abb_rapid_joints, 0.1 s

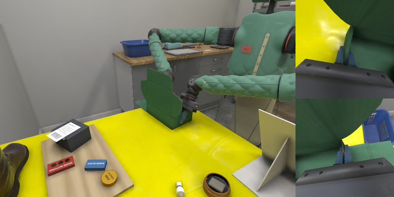R joints 94 53 -118 117 30 -57 -89, 801 -262 794, 70 -1 -71, -2 -100 0, 2. L joints 84 26 -102 107 51 -75 -92, 771 -36 785, 47 -1 -88, -3 -100 0, 9. Torso joints 596. Base. Camera 1334 439 1267, -54 -72 -44, -80 60 -1
T_ROB_R: MoveAbsJ [93.9,53.2,-118.1,116.9,30.0,-57.2,-89.0], vmax, fine, tool0;
T_ROB_R: g_MoveTo 2.4;
T_ROB_L: MoveAbsJ [84.2,26.1,-101.9,107.3,51.5,-75.0,-91.9], vmax, fine, tool0;
T_ROB_L: g_MoveTo 9.0;
Set_torso [596.2];
Set_base [0.0,0.0,0.0];

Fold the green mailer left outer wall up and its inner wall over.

T_ROB_R: MoveAbsJ [93.5,53.3,-118.0,116.9,28.2,-57.1,-88.3], vmax, fine, tool0;
T_ROB_R: g_MoveTo 0.3;
T_ROB_L: MoveAbsJ [83.2,25.7,-102.5,106.5,50.6,-74.5,-91.7], vmax, fine, tool0;
T_ROB_L: g_MoveTo 7.2;
Set_base [0.0,-0.1,0.0];
